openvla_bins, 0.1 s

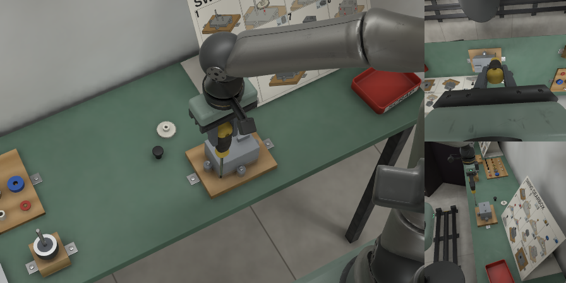R 19 -14 1286, 1 53 85, -86 43 -26, 31. Camera 1331, 1 -50 -86

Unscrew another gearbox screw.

134 125 130 127 150 166 49
